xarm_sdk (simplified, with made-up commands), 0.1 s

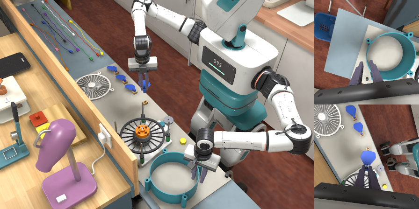R 390 -220 200, -2 2 -100, -85 53 3, 12. L 466 279 119, 0 0 -100, 47 -88 0, 26. Base. Camera 1010 739 1272, -41 -56 -72, -81 58 1
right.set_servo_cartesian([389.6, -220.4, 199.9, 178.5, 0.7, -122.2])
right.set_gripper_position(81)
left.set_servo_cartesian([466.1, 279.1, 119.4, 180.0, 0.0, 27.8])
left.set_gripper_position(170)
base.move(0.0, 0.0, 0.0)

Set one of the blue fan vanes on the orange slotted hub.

right.set_servo_cartesian([414.6, -179.1, 218.9, 179.0, 0.8, -134.2])
right.set_gripper_position(0)
left.set_servo_cartesian([466.3, 279.1, 119.4, 179.9, 0.1, 27.8])
base.move(-0.2, 0.0, 0.0)
